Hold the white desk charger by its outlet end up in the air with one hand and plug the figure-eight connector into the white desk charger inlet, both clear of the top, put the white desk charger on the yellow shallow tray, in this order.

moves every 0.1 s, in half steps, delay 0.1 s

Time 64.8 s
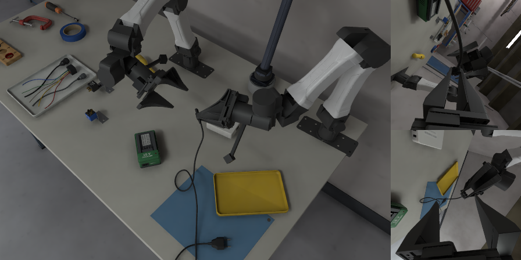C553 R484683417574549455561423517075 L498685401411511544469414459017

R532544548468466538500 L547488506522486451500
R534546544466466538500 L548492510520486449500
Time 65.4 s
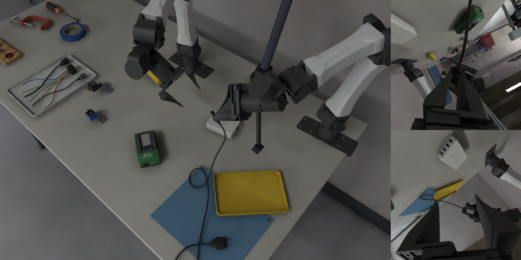C553 R491694428570560461571452552075 L509687403419542541442444441017

R540564527468464534500 L546512529513490444500
R541564521470466532500 L546522529513488442500
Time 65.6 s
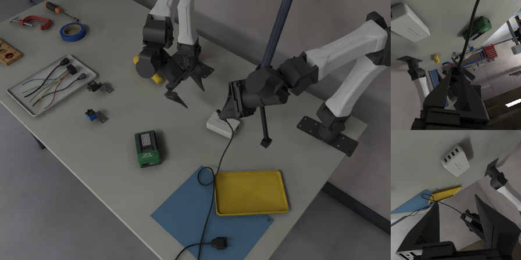C553 R495700431567564462568467566075 L515688405427555540434459437017

R540564517471468530500 L546528531511490442500
R538558515475472525500 L544526531509490444500
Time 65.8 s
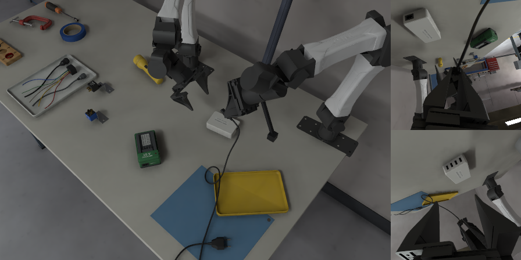C553 R499705433565567463563479575075 L519690407436565540431473433017

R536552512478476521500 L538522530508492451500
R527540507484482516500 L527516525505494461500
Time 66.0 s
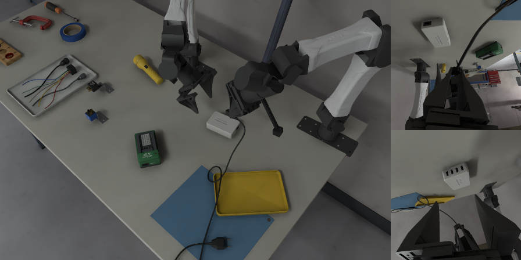C553 R502710434563569464558490581075 L523692410446574540429486431017

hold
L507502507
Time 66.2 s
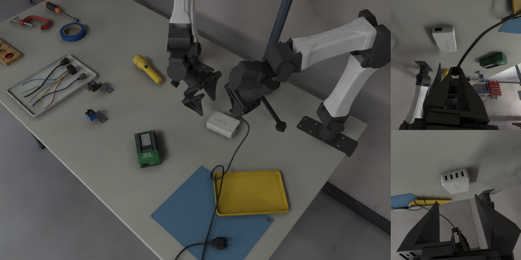C553 R505714434562570464553496585075 L526694412455579541430496429017

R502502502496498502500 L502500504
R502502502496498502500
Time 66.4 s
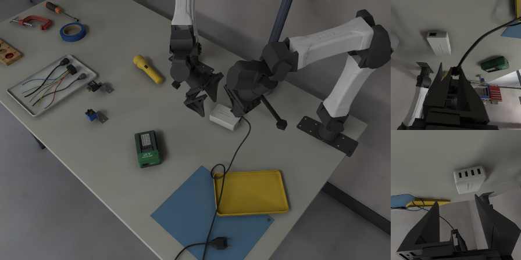C553 R505715434561571464552498585075 L527695413458581541430499429017

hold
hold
